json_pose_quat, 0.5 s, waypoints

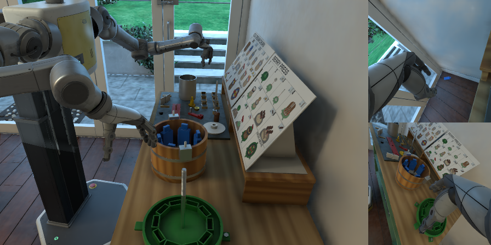R 461 -409 1055, 0 0 -100, 68 73 0, 104, tips 9 -10 133, 25 112 135, 6 113 135, -11 113 131. L 547 685 957, 0 0 -100, -47 -88 0, 25, tips 14 -22 134, 16 -80 136, 7 -47 80, -11 -44 72. Base. Camera 708 -948 1463, -15 85 -50, 98 19 2
{"right": {"position": [0.461, -0.409, 1.055], "rotation": [0.000, -0.367, -0.930, -0.001], "gripper": 0.104, "thumb": [0.009, -0.010, 0.133], "index": [0.025, 0.112, 0.135], "middle": [0.006, 0.113, 0.135], "ring": [-0.011, 0.113, 0.131]}, "left": {"position": [0.547, 0.685, 0.957], "rotation": [0.000, -0.971, 0.241, 0.000], "gripper": 0.025, "thumb": [0.014, -0.022, 0.134], "index": [0.016, -0.080, 0.136], "middle": [0.007, -0.047, 0.080], "ring": [-0.011, -0.044, 0.072]}, "base": [0.000, 0.000, 0.000]}

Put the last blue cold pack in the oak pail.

{"right": {"position": [0.461, -0.408, 1.055], "middle": [0.007, 0.113, 0.135]}, "left": {"position": [0.547, 0.685, 0.956], "rotation": [-0.001, -0.971, 0.241, 0.000], "middle": [0.006, -0.047, 0.080]}, "base": [-0.038, 0.111, -0.087]}
